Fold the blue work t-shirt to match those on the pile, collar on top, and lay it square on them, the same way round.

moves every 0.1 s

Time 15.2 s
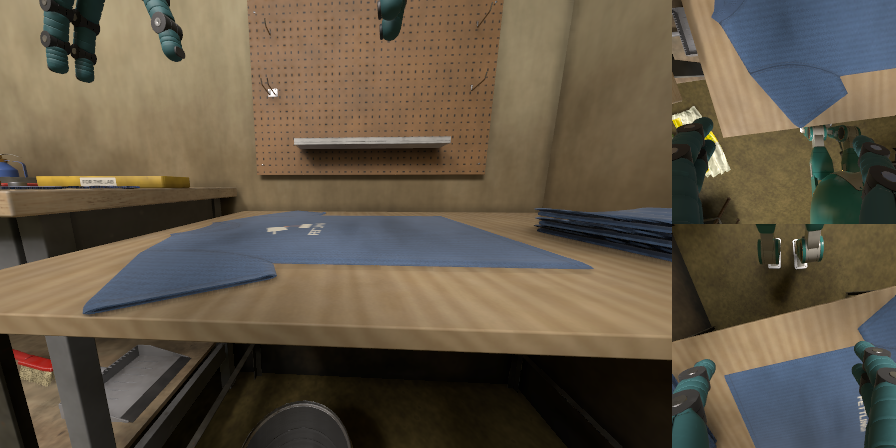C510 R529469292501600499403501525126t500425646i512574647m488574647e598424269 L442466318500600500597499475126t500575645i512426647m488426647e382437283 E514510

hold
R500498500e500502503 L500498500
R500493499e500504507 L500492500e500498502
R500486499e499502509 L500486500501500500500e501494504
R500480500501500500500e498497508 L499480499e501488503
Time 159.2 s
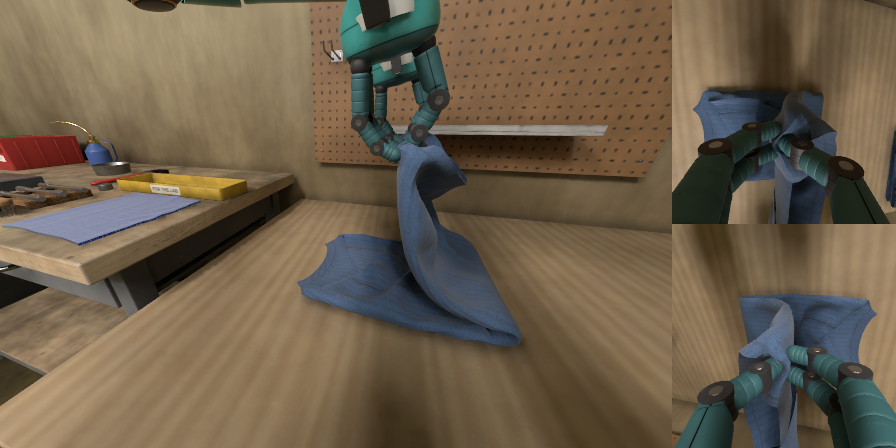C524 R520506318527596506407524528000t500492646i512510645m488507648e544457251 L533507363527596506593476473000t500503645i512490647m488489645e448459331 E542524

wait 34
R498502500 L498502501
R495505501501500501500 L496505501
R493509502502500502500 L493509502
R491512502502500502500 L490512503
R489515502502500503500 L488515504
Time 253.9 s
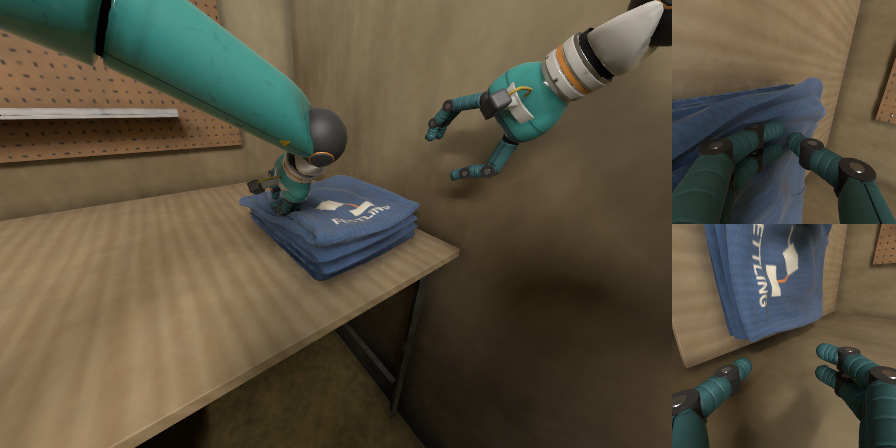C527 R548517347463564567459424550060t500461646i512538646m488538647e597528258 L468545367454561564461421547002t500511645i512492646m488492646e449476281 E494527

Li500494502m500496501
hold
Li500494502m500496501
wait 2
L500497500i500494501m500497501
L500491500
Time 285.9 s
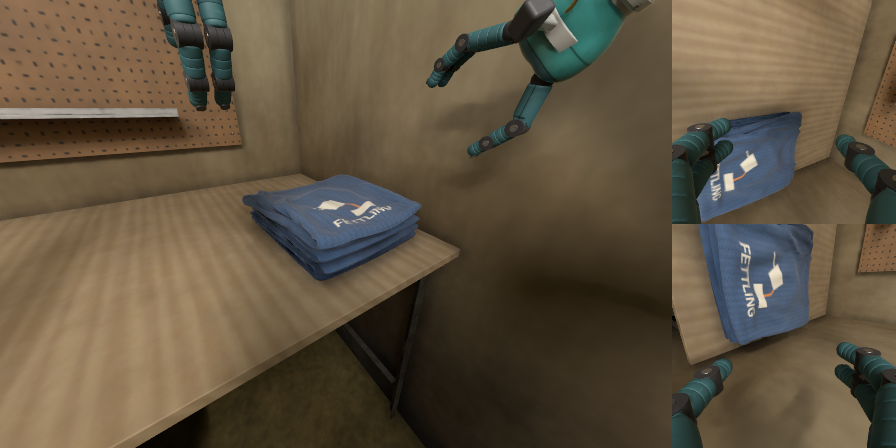C527 R545502339463564567459424550098t500442646i512557647m488557647e597522264 L462490323469583545447445564099t500559646i512443647m488443647e411435267 E494527

L501499499
hold
hold
hold
hold
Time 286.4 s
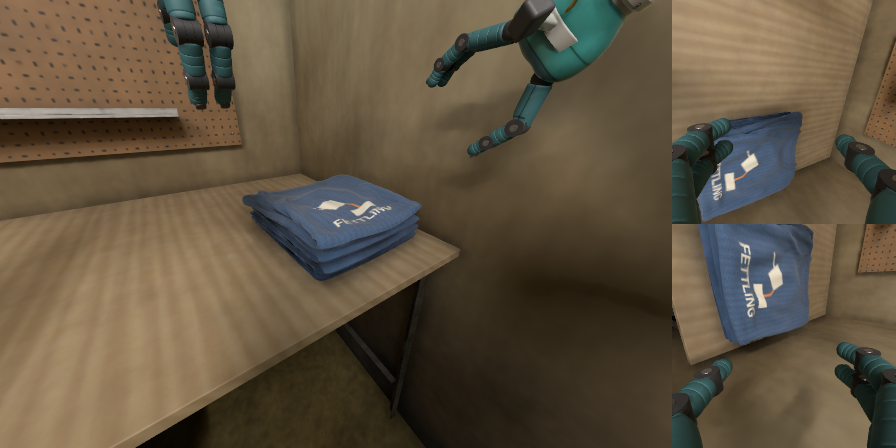C527 R545502339463564567459424550098t500442646i512557647m488557647e597522264 L462489323469584545447445565099t500559646i512443647m488443647e411435267 E494527

hold
hold
hold
hold
hold
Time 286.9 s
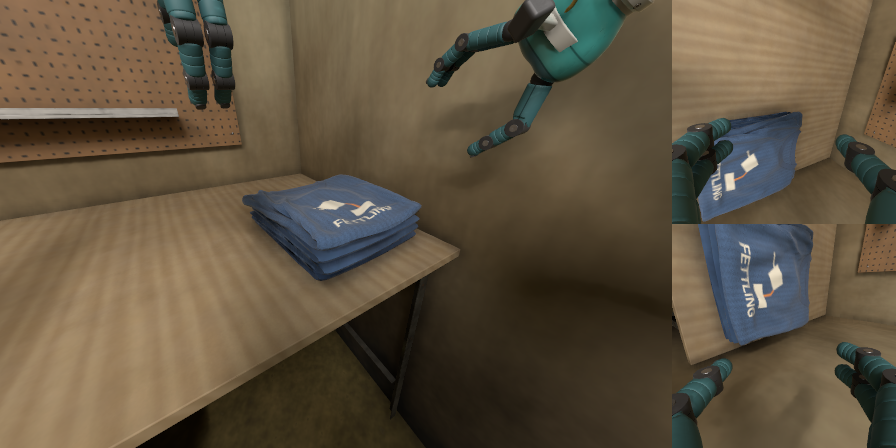C527 R545502339463564567459424550098t500442646i512557647m488557647e597522264 L462489323469584545447445565099t500559646i512443647m488443647e411435267 E494527

done
